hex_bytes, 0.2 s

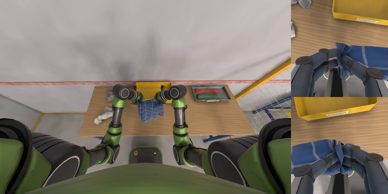R 101 642 355, -1 97 24, 100 2 -4, 0, tips 0 -7 141, 12 8 144, -12 7 144. L -59 642 355, 0 97 24, 100 -1 4, 0, tips 0 6 142, 12 -8 144, -12 -8 144. Base. Head 0 58. Camera 978, 0 85 53, 100 0 0

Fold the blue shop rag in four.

8018227DA8048027F0FFF8008008008008008008008008007FB8297D77FF80C80CFFF800800800800800800800800800800800800800800
